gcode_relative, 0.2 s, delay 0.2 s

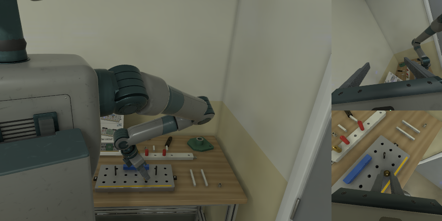R 329 -419 63, 5 -44 -90, -99 -12 1, 23. L 597 50 616, 4 -100 -7, -94 -1 -35, 128. Base. Camera -497 -53 805, 80 -44 -41, -46 -89 6

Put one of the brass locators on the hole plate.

T1 G91 G1 X-0.3 Y-0.3 Z-7.5 A0.1 B-0.4 C0.0 S0.2
